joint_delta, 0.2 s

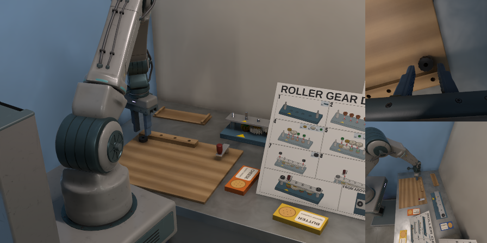R joints -15 43 19 104 -23 36 52, 500 254 53, 0 0 -100, 6 100 0, 38. Torso joints 595. Base. Camera -538 -693 765, 72 54 -44, 58 -81 -5

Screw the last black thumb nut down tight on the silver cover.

R497508496499497493503500 B500500500
